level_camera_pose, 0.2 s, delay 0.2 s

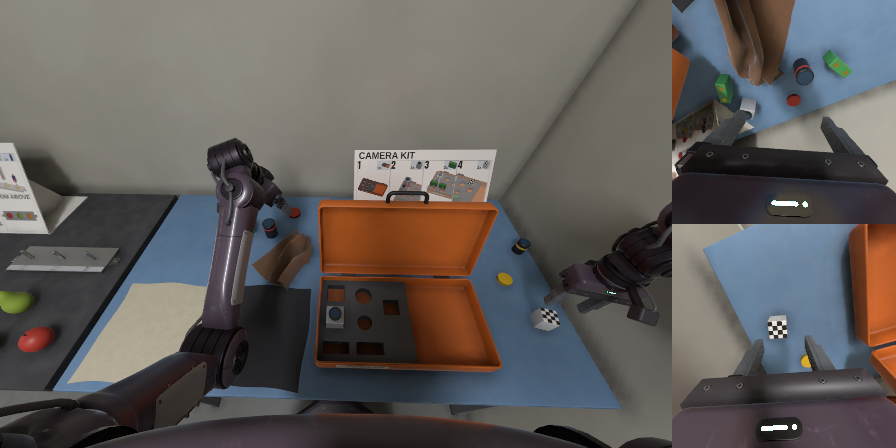R 527 539 227, 0 100 0, -97 0 26, 58. L -180 466 488, 13 91 38, -83 -11 55, 110. Base. Head 0 49. Camera 662, 0 75 66, 100 0 0
R632635307500600500403500526058 L455616372513591538417489555110 B500500500 E500500

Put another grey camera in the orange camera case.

L457616385496586551419468548110
